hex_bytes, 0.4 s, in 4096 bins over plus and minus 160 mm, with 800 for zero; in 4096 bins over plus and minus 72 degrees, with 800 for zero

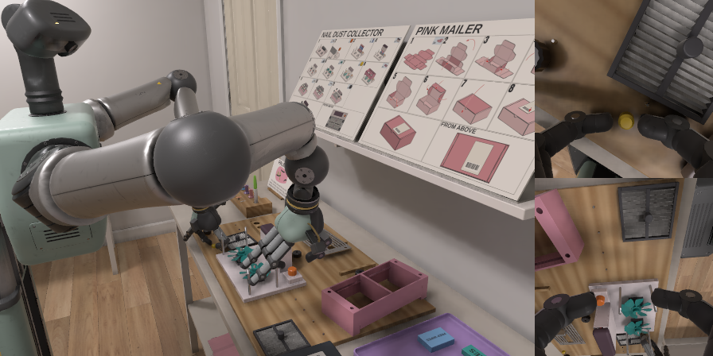R 38 439 740, -9 97 23, -93 0 -37, 46, tips 0 -32 129, 23 100 132, 0 31 131, -23 100 131. L -188 601 1132, 11 97 23, 79 5 -61, 20, tips 0 21 128, 23 -98 134, 0 -17 129, -23 -101 131. Base. Camera 614, -1 32 95, 100 4 0

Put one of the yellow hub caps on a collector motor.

800800800800800800A318008008008008008008008008008008008007FF80380B7FC80380ED498007F98168007EC7F18007DC8188007EA7E5800800800
